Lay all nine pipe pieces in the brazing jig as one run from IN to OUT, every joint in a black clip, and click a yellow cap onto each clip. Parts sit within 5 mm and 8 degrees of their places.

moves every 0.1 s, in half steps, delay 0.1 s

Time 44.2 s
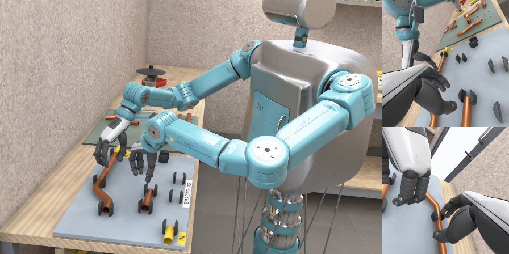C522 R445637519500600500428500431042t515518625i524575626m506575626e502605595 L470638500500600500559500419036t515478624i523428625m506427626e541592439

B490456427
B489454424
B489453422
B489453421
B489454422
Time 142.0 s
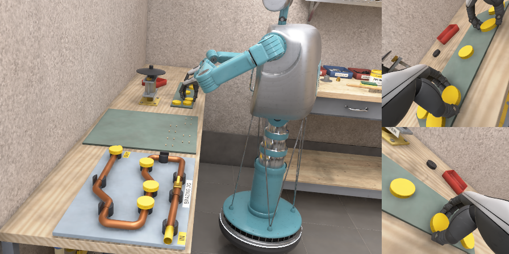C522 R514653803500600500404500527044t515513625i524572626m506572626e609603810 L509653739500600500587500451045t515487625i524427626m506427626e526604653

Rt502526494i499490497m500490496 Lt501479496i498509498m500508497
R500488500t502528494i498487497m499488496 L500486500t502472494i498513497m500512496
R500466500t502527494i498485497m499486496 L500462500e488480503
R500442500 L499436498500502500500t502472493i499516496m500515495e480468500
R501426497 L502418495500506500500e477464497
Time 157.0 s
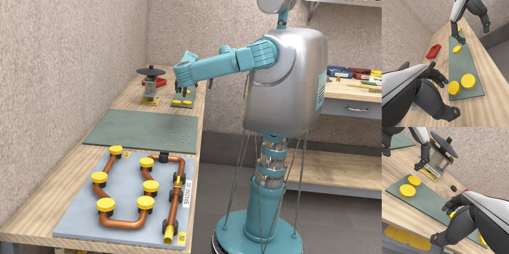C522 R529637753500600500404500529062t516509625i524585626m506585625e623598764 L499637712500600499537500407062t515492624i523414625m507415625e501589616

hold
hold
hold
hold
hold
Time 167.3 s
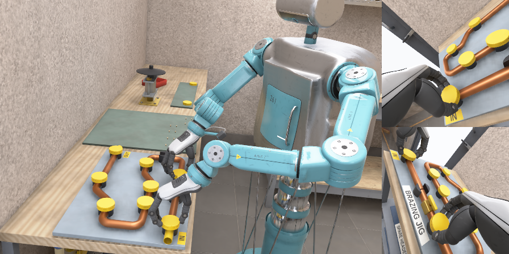C522 R499646512501600498410500457041t516515624i525571625m506571625e525614596 L495646448499600498598502519041t516482624i523426625m507426625e589589432

R502506501 L502508501
hold
hold
R502502501t501515498i499493498m500494498 L500504500t501486498i499507499m499507499
R502498501t500499500i500499500m500499500 L500500500t499500500i500501500m500501500
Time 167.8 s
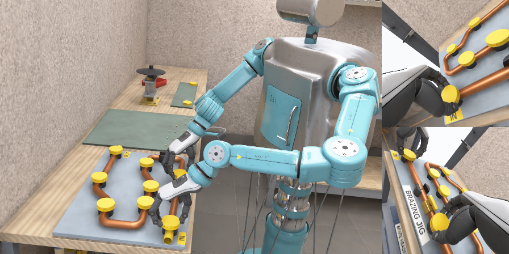C522 R499646512501600498410500457041t516515624i525571625m506571625e525614596 L495646448499600498598502519042t516482624i523426626m507425626e589589432

Ri500501500m500501500 Lt500501500i500499500m500499500
Rt500498500i500501500m500501500 Lt500501500i500498500m501498500
Rt500499500i500502500m500502500 Lt500501500i500498500m500498500
R501496498t500498500i500502500m500502500 L500496500t500502500i500497500m500497500
R497480497t500494500i499511500m500511500e489488496 L498478499t500507500i500492500m500492500
R489462494t500493500i499512500m500513500 L488460498t499507500i500492500m500492500
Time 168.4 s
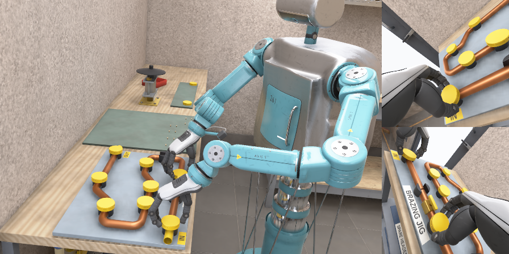C522 R500645512501600499410500457048t516512625i525575626m506575626e524613595 L496646448499600498598501519049t516486624i523422626m507422626e589588432

R465468484502500501500t499497500i499509500m500510500 L460468492503500499500
R445488474i499503500m500503500 L436488488505500498500
R454514480502500501500 L448514490e455496526
R479532493t500501500 L476530496m499500500
R499536497 L496536499
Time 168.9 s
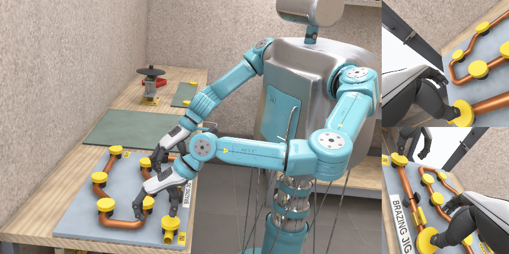C522 R490642508501600500410501457063t515508625i524586626m507585626e522609590 L485643446501600500598499519062t515492624i523415626m507415626e580586436

R503532499 L500532500i501500500
R499536502m500500499 L503536499t500499500m500500499
R499534502
Rt503501501
Lt502497501
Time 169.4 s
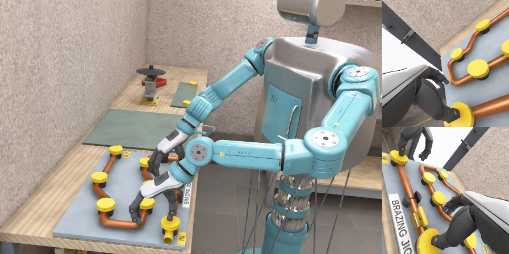C522 R491644507502600500410501456063t513507624i523586626m506585625e523609590 L485644446501600501598499519064t514493624i524415626m506415625e579587438

Rt504502501
R501518504t505502501 L503516497
R501492504 L503492497t502497501
R500464519 L508464513
R497436544e480484540 L520436541
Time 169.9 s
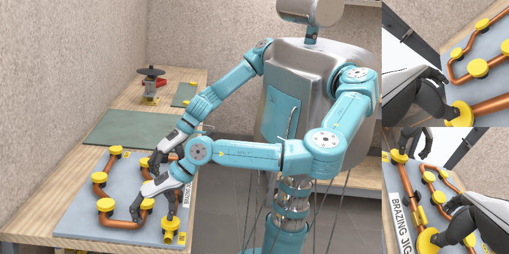C522 R490641509502600501410502456061t517509625i523586626m506585625e522609591 L485641446501600500598499519061t516490625i524415626m506415625e580586436

R495444581t499499499e479488571 L535442576t500501500
R490478611t498499499e489502602 L544478603
R488504629e503510624 L551506620500498500500
R490510636e512504634 L555512627
R489510638e522492637 L554508629
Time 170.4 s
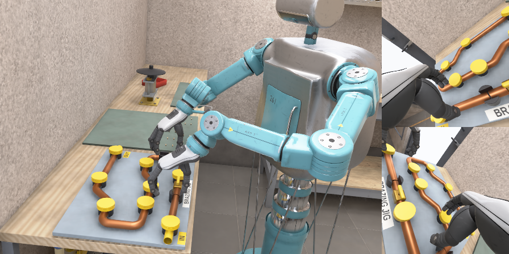C522 R488635537500600499410500457062t516508624i523586626m506585625e520608618 L497635473499600500598501520061t516491625i524415626m506415625e582588436

R489512638 L554512629
R488510623 L547510614501498498500
R492508595 L539508588
R495504557 L525504555e481508523
R498502525 L511504523
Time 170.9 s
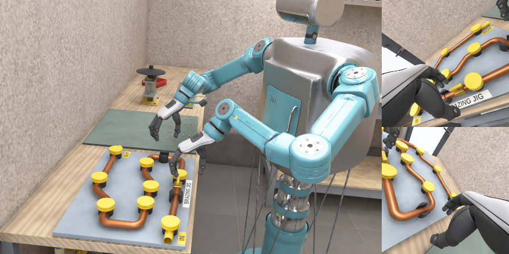C522 R485637565500600499410500457062t516508624i523586626m506585625e527603645 L508637499500600500598500521061t516491625i524415626m506415625e575594445

hold
hold
hold
hold
B500496497
B499489492
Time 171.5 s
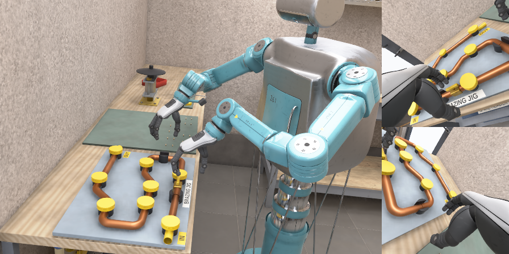C522 R485637566500600500410500457062t516508624i523586626m506585625e528602647 L508637500500600500598500521061t516491625i524415626m506415625e574594445

B498481487
B498474482
B497467477
B496461472
B496455467
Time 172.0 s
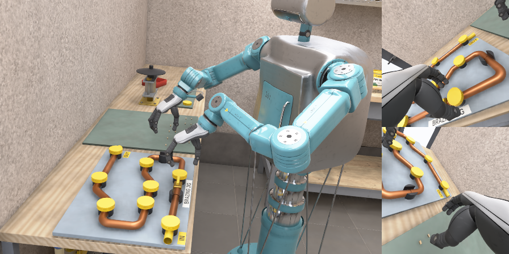C522 R483637587500600500407500463062t516508624i523586626m506585625e531602668 L501637520500600500599500514061t516491625i524415626m506415625e562594464

B495449463
B494444460
B493440457
B493437455
B493434453
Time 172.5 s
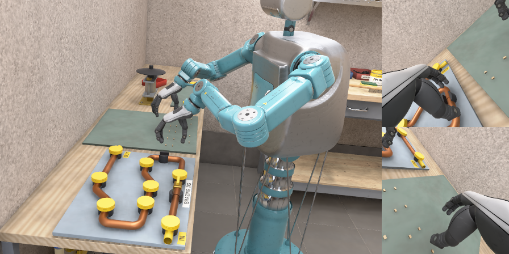C522 R482637631500600500403500476062t516508624i523586626m506585625e539602701 L491637562500600500600500501061t516491625i524415626m506415625e545594495

B492432451
B491431449
B491430449
B492431450
B493432451
